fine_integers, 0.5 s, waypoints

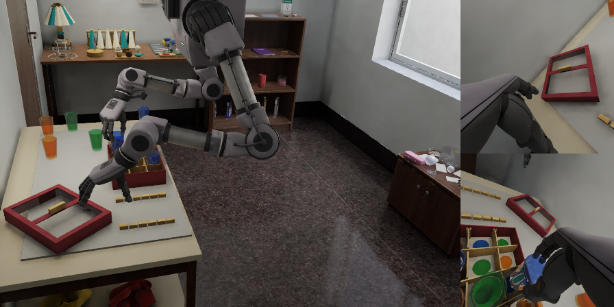R 289 -182 152, 0 0 -100, 71 70 -1, 48, tips 15 12 124, 23 75 125, 5 75 125, -12 43 56, -28 40 51. L 349 320 193, 0 0 -100, -96 28 0, 96, tips 15 12 123, 26 -105 124, 5 -106 125, -16 -106 122, -40 -102 103. Base. Camera 371 1377 862, -30 -84 -45, -95 30 6
28858,-18187,15196,-12064,-28991,93,4815,1504,1190,12432,2302,7506,12540,500,7504,12531,-1174,4252,5585,-2771,3998,5079,34931,31992,19306,-18879,25085,-36,9600,1503,1199,12308,2592,-10542,12444,500,-10619,12530,-1612,-10634,12168,-3972,-10202,10318,0,0,0

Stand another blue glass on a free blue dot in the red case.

28986,-18092,13004,-12161,-29215,70,3320,1587,2734,12255,2206,6753,12430,500,6632,12322,-1164,4256,5578,-2730,3925,5127,34949,31997,19282,-18878,25086,-36,9600,1500,1196,12309,2592,-10540,12444,500,-10617,12531,-1612,-10633,12168,-3972,-10201,10319,-13,9,0
